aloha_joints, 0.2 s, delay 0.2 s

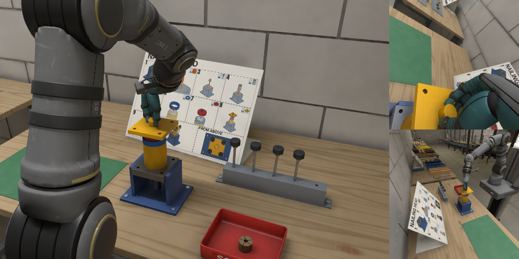R joints -8 13 -5 107 43 43 -75, 491 116 224, -2 0 -100, 62 78 -1, 16, tips 12 24 104, 20 52 105, 4 53 105. Torso joints 569. Base. Camera -177 -264 605, 82 33 -47, 38 -92 0
[-0.146, 0.228, -0.090, 1.861, 0.752, 0.752, -1.318, 0.19, 0.012, 0.024, 0.104, 0.020, 0.052, 0.105, 0.004, 0.053, 0.105, 0.569, 0.000, 0.000, 0.000]

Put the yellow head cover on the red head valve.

[-0.140, 0.238, -0.085, 1.875, 0.770, 0.735, -1.343, 0.01, 0.015, 0.046, 0.097, 0.018, 0.040, 0.101, 0.004, 0.045, 0.101, 0.569, 0.000, 0.000, 0.000]
